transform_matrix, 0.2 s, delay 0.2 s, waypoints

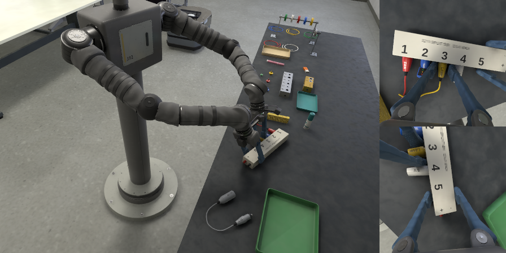R 713 89 30, 31 29 -91, 95 -10 29, 59. L 683 210 24, 36 -5 -93, -13 -99 0, 30. Camera 954 -698 872, -45 59 -67, 77 64 5
right matrix: 0.009 0.950 0.311 0.713 0.951 -0.103 0.290 0.089 0.308 0.293 -0.905 0.030; gripper: 0.059
left matrix: 0.924 -0.127 0.361 0.683 -0.117 -0.992 -0.050 0.210 0.364 0.004 -0.931 0.024; gripper: 0.030

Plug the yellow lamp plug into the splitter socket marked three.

right matrix: 0.004 0.951 0.308 0.714 0.950 -0.100 0.296 0.089 0.313 0.292 -0.904 0.028; gripper: 0.051
left matrix: 0.926 -0.128 0.354 0.676 -0.121 -0.992 -0.043 0.212 0.357 -0.003 -0.934 0.024
